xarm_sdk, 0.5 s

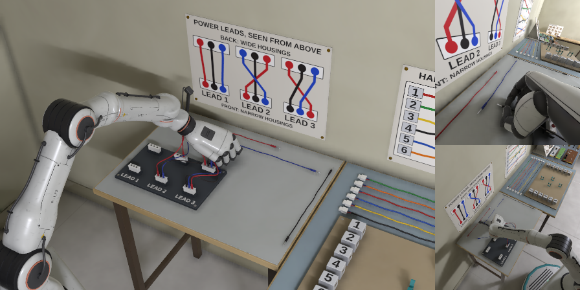R 803 152 781, 36 16 -92, 42 -91 0, 0, tips 24 55 155, 27 75 158, 9 62 97, -14 57 87, -30 57 78. Base. Camera -66 -1007 2030, 45 62 -64, 78 -62 -6
arm.set_servo_cartesian([803.2, 152.1, 780.8, 179.9, -23.2, 25.0])
arm.set_gripper_position(0)
arm.move_thumb(24.4, 55.4, 155.2)
arm.move_index(26.8, 75.0, 157.7)
arm.move_middle(9.0, 61.8, 97.4)
arm.move_ring(-14.0, 57.1, 86.9)
arm.move_little(-29.8, 56.9, 78.3)
base.move(0.0, 0.0, 0.0)

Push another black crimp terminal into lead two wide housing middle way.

arm.set_servo_cartesian([801.3, 152.1, 795.4, 179.8, -23.3, 24.9])
arm.move_thumb(25.4, 66.3, 150.2)
arm.move_index(28.6, 64.7, 152.0)
arm.move_middle(9.1, 61.9, 90.9)
arm.move_ring(-13.8, 58.8, 80.7)
arm.move_little(-30.4, 58.8, 72.6)
